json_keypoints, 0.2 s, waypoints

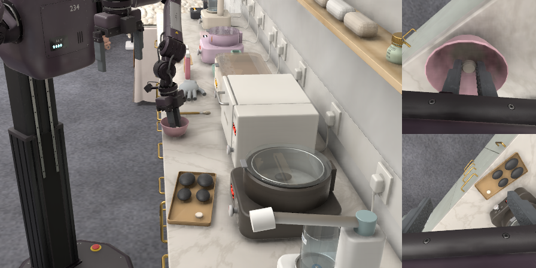R 500 -109 441, 0 0 -100, 0 100 0, 110. L 287 320 35, 22 3 -98, -9 100 1, 21. Camera 1432 -926 865, -57 69 -45, 77 64 1
{"right": {"points": [500.3, -109.2, 560.8, 500.1, -174.3, 440.9, 500.3, -44.3, 440.8]}, "left": {"points": [261.4, 316.7, 151.8, 285.5, 340.2, 34.8, 289.2, 299.7, 34.5]}}

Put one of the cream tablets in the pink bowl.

{"right": {"points": [499.7, -109.9, 561.1, 499.7, -174.8, 441.1, 499.8, -44.8, 441.2]}, "left": {"points": [261.5, 316.1, 145.2, 286.6, 335.7, 28.4, 289.3, 302.9, 28.1]}}
